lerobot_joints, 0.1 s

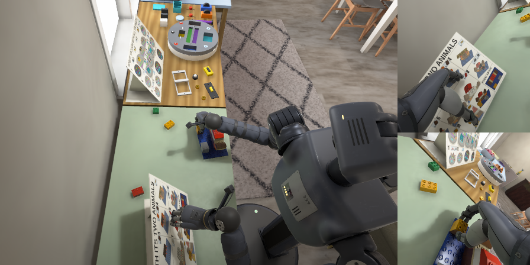R joints -25 16 34 122 -8 -93 65, 249 -539 46, 0 -1 -100, -1 -100 1, 27, tips 15 25 124, 24 67 125, 7 67 125, -10 43 56, -22 42 51. L joints 42 10 -57 121 24 -99 37, 420 -60 201, 0 0 -100, -82 57 0, 96, tips 15 12 123, 21 -106 124, 4 -106 125, -13 -107 122, -28 -104 102. Torso joints 740. Base. Camera 533 179 1159, -20 -52 -83, -96 25 8
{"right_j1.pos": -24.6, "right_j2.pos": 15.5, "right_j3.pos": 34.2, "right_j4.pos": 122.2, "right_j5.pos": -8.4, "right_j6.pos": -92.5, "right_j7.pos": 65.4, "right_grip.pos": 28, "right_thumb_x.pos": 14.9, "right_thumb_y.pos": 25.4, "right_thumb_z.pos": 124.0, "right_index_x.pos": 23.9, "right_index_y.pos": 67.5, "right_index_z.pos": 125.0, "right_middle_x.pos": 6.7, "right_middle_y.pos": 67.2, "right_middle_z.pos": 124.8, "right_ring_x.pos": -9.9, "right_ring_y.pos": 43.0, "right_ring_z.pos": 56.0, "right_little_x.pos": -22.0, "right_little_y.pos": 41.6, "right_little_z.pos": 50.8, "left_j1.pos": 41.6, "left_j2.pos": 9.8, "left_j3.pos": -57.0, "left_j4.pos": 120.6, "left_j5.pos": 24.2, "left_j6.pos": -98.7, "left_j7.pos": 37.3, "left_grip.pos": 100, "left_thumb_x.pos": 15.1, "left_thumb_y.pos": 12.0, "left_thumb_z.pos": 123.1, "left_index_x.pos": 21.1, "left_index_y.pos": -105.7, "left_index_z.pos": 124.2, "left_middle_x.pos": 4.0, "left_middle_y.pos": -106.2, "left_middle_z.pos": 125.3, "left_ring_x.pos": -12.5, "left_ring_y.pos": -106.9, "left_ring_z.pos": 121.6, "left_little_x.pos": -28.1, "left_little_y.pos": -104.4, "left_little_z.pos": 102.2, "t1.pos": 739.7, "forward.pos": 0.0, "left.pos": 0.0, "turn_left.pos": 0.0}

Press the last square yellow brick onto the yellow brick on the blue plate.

{"right_j1.pos": -24.6, "right_j2.pos": 15.5, "right_j3.pos": 34.2, "right_j4.pos": 122.3, "right_j5.pos": -8.2, "right_j6.pos": -92.8, "right_j7.pos": 65.2, "right_grip.pos": 32, "right_thumb_x.pos": 14.8, "right_thumb_y.pos": 22.9, "right_thumb_z.pos": 124.0, "right_index_x.pos": 23.8, "right_index_y.pos": 70.1, "right_index_z.pos": 125.0, "right_middle_x.pos": 6.7, "right_middle_y.pos": 69.8, "right_middle_z.pos": 124.8, "right_ring_x.pos": -10.1, "right_ring_y.pos": 42.8, "right_ring_z.pos": 55.9, "right_little_x.pos": -21.3, "right_little_y.pos": 40.7, "right_little_z.pos": 51.5, "left_j1.pos": 41.6, "left_j2.pos": 9.8, "left_j3.pos": -57.0, "left_j4.pos": 120.6, "left_j5.pos": 24.2, "left_j6.pos": -98.7, "left_j7.pos": 37.3, "left_grip.pos": 100, "left_thumb_x.pos": 15.1, "left_thumb_y.pos": 12.0, "left_thumb_z.pos": 123.1, "left_index_x.pos": 21.1, "left_index_y.pos": -105.7, "left_index_z.pos": 124.2, "left_middle_x.pos": 4.0, "left_middle_y.pos": -106.2, "left_middle_z.pos": 125.3, "left_ring_x.pos": -12.5, "left_ring_y.pos": -106.9, "left_ring_z.pos": 121.6, "left_little_x.pos": -28.1, "left_little_y.pos": -104.4, "left_little_z.pos": 102.2, "t1.pos": 739.7, "forward.pos": 0.1, "left.pos": 0.0, "turn_left.pos": 0.0}
